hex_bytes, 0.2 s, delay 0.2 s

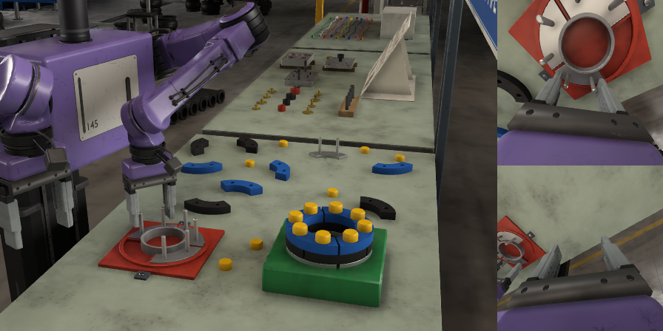R -307 414 817, 0 100 0, -62 0 -79, 76. L -195 544 1128, 0 100 0, -87 0 -50, 65. Base. Camera 595, 0 36 93, 100 0 0

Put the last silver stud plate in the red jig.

8008008008008008003197FD7FF735800800800503800800800
